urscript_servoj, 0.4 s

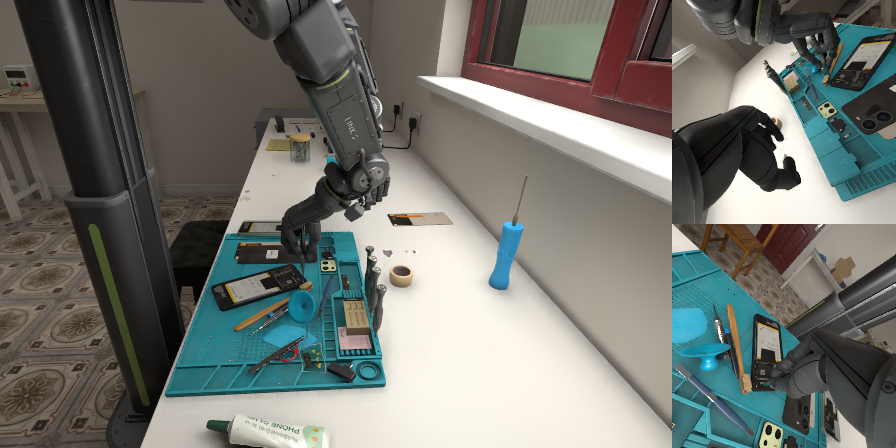R joints 57 36 -119 75 108 -61 -145, 305 -223 824, 0 9 -100, -99 12 1, 1, tips 14 30 105, 19 39 105, 6 47 106, -8 35 52, -18 33 47. L joints 66 0 -135 58 156 -12 -76, 434 -70 845, -6 0 -100, -13 99 1, 14, tips 14 -21 91, 14 -59 92, 5 -37 63, -8 -33 55, -18 -33 50. Torso joints 927. Base. Camera 324 -808 1180, 6 89 -45, 100 -6 2
servoj([0.9974, 0.6337, -2.0714, 1.3136, 1.8937, -1.0680, -2.5383]) # right
rq_move(253) # right
set_thumb([0.014, 0.030, 0.105]) # right
set_index([0.019, 0.039, 0.105]) # right
set_middle([0.006, 0.047, 0.106]) # right
set_ring([-0.008, 0.035, 0.052]) # right
set_little([-0.018, 0.033, 0.047]) # right
servoj([1.1577, 0.0070, -2.3543, 1.0159, 2.7302, -0.2162, -1.3314]) # left
rq_move(209) # left
set_thumb([0.014, -0.021, 0.091]) # left
set_index([0.014, -0.059, 0.092]) # left
set_middle([0.005, -0.037, 0.063]) # left
set_ring([-0.008, -0.033, 0.055]) # left
set_little([-0.018, -0.033, 0.050]) # left
set_torso([0.927])
set_base([0.000, 0.000, 0.0000])

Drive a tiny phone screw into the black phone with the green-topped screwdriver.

servoj([0.9338, 0.7527, -1.9939, 1.3529, 2.0355, -0.8924, -2.3536]) # right
rq_move(255) # right
set_thumb([0.013, 0.033, 0.104]) # right
set_middle([0.006, 0.044, 0.105]) # right
servoj([1.1542, 0.0065, -2.3519, 1.0104, 2.7299, -0.2195, -1.3335]) # left
rq_move(210) # left
set_thumb([0.014, -0.020, 0.091]) # left
set_index([0.014, -0.058, 0.092]) # left
set_little([-0.018, -0.032, 0.050]) # left
set_base([0.000, 0.000, 0.0002])
